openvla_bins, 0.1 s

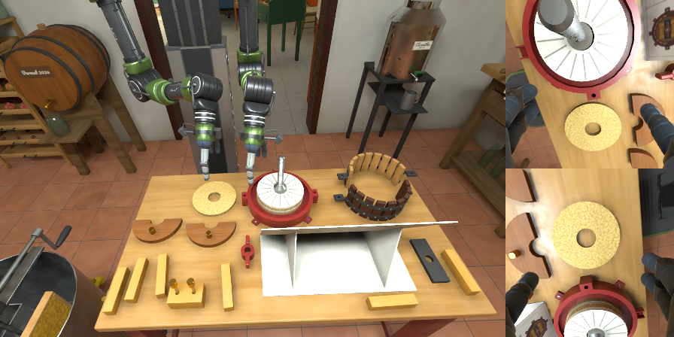R -139 -22 831, 1 72 69, 8 -69 72, 112, tips 0 -65 146, 12 64 147, -12 64 146. L 11 -8 807, 7 72 69, -27 68 -69, 111, tips 0 65 146, 12 -64 147, -12 -64 147. Base. Camera 730, -3 -73 -68

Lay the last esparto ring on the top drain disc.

119 137 140 128 133 133 226 128 128 128 128 128 128 128 128 128 117 140 138 128 133 133 226 128 128 128 128 128 128 128 128 128 128 128 128
